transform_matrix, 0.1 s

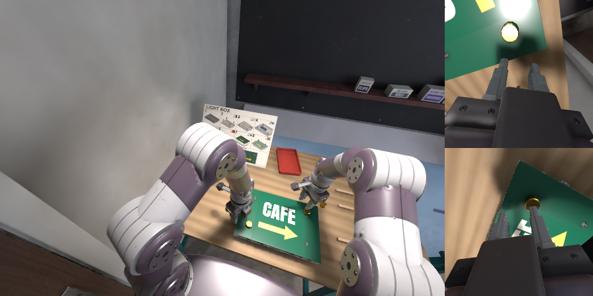R 485 -192 113, 0 0 -100, -81 -58 0, 35. L 338 65 108, 1 -1 -100, -86 51 -1, 35. Base. Camera 19 25 796, 68 23 -70, 32 -95 0
right matrix: 0.584 -0.812 0.003 0.485 -0.812 -0.584 -0.003 -0.192 0.005 -0.001 -1.000 0.113; gripper: 0.035
left matrix: -0.509 -0.861 0.008 0.338 -0.861 0.509 -0.008 0.065 0.003 -0.011 -1.000 0.108; gripper: 0.035
base: 0.000 0.000 0.000

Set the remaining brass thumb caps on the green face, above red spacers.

right matrix: 0.831 -0.556 -0.005 0.501 -0.556 -0.831 -0.006 -0.179 -0.001 0.008 -1.000 0.110
left matrix: -0.218 -0.976 0.009 0.343 -0.976 0.218 -0.005 0.112 0.003 -0.010 -1.000 0.109
base: 0.000 0.000 -0.001
